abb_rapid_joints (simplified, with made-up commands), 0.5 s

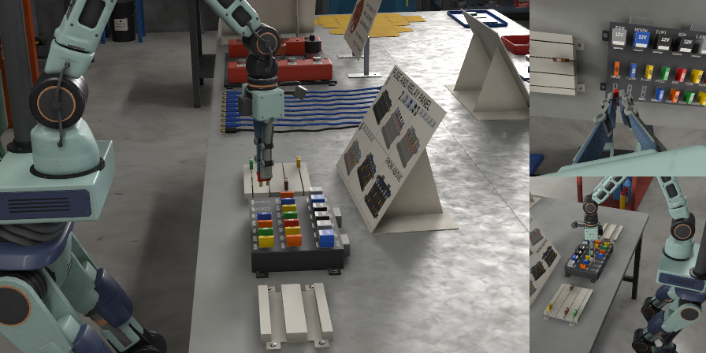R joints -4 21 9 119 -5 41 -3, 432 90 926, -1 0 -100, 35 -94 0, 8. Torso joints 351. Base. Camera 387 -1618 1558, 2 93 -36, 100 -4 -3
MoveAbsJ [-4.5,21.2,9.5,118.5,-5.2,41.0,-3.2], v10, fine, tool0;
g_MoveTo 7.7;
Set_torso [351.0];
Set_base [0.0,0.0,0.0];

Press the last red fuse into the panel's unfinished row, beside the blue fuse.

MoveAbsJ [-0.5,23.3,3.4,121.1,-2.2,36.5,5.0], v150, fine, tool0;
g_MoveTo 0.0;
